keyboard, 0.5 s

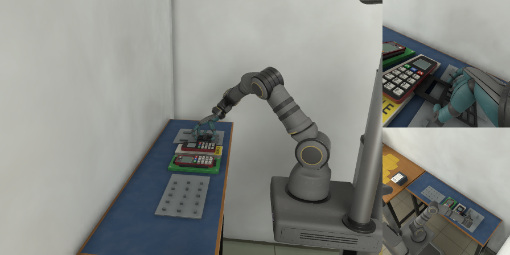R 51 523 1265, -7 89 -44, -99 0 16, 38, tips 13 5 95, 13 73 96, 5 36 62. Base. Camera 538, 0 35 94, 100 0 0

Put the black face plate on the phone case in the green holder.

> d1 r12 x1
